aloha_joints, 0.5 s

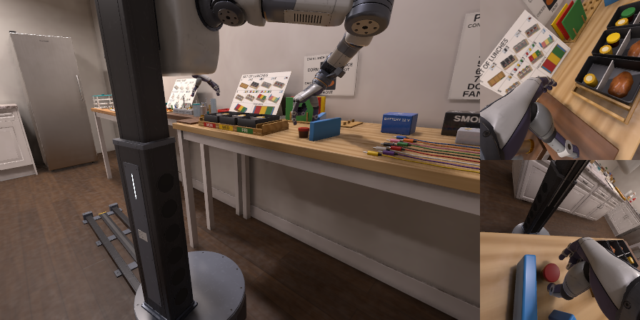R joints 60 73 -83 104 113 -79 -106, 359 -327 923, 0 0 -100, -63 78 0, 36, tips 15 12 124, 15 82 125, 7 43 74, -10 41 66, -21 39 59. L joints 61 77 -71 113 84 -47 -5, 497 300 1012, 0 0 -100, -77 64 0, 96, tips 15 24 116, 21 -118 117, 4 -118 118, -12 -119 114, -28 -115 95. Torso joints 783. Base. Camera -542 -670 1069, 77 56 -30, 58 -82 -4
[1.064, 1.336, -1.235, 1.980, 1.457, -0.825, -0.091, 1.00, 0.015, 0.024, 0.116, 0.021, -0.118, 0.117, 0.004, -0.118, 0.118, -0.012, -0.119, 0.114, -0.028, -0.115, 0.095, 1.042, 1.280, -1.443, 1.821, 1.976, -1.371, -1.853, 0.37, 0.015, 0.012, 0.124, 0.015, 0.082, 0.125, 0.007, 0.043, 0.074, -0.010, 0.041, 0.066, -0.021, 0.039, 0.059, 0.783, 0.000, 0.000, 0.000]

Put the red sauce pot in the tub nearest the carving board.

[1.064, 1.337, -1.235, 1.980, 1.458, -0.825, -0.091, 1.00, 0.015, 0.025, 0.115, 0.021, -0.117, 0.117, 0.004, -0.119, 0.118, -0.012, -0.118, 0.114, -0.028, -0.116, 0.093, 0.998, 1.250, -1.457, 1.780, 1.953, -1.330, -1.885, 0.37, 0.015, 0.013, 0.124, 0.015, 0.081, 0.125, 0.007, 0.043, 0.074, -0.010, 0.040, 0.066, -0.021, 0.039, 0.059, 0.783, 0.000, 0.000, 0.000]
